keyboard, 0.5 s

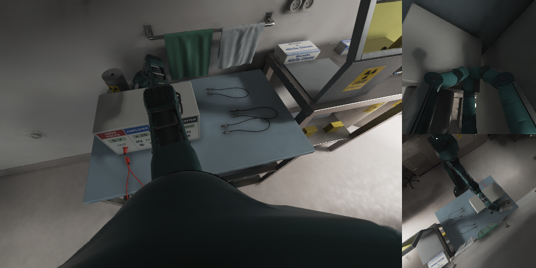R -338 562 559, -60 76 -25, 9 -24 -97, 1, tips 0 -9 153, 9 5 153, -6 4 152. Base. Camera 663, 0 86 52, 100 1 0

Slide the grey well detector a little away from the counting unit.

> a1 f1 z12 middle 2 -1 0
